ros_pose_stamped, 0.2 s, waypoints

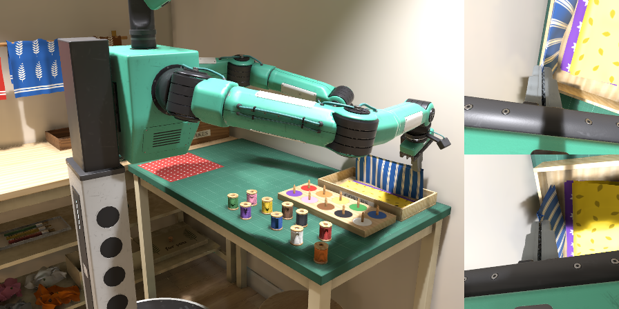R 750 -432 920, 39 18 -90, -90 -11 -41, 2. L 728 -224 920, 43 -10 -90, -90 -10 -42, 2. Base. Camera -410 -1254 1395, 49 81 -31, 85 -52 -2
right_pose: {position: {x: 0.7505, y: -0.4321, z: 0.9204}, orientation: {x: -0.740, y: 0.636, z: -0.091, w: 0.201}}
right_gripper: {position: 0.0017}
left_pose: {position: {x: 0.7277, y: -0.2242, z: 0.9203}, orientation: {x: -0.715, y: 0.661, z: -0.199, w: 0.111}}
left_gripper: {position: 0.0017}
base: {forward: 0.0000, left: 0.0000, turn_left: 0.000}

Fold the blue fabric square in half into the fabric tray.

right_pose: {position: {x: 0.7391, y: -0.4337, z: 0.9129}, orientation: {x: -0.740, y: 0.637, z: -0.086, w: 0.200}}
right_gripper: {position: 0.0003}
left_pose: {position: {x: 0.7158, y: -0.2255, z: 0.9130}, orientation: {x: -0.716, y: 0.662, z: -0.195, w: 0.106}}
left_gripper: {position: 0.0006}
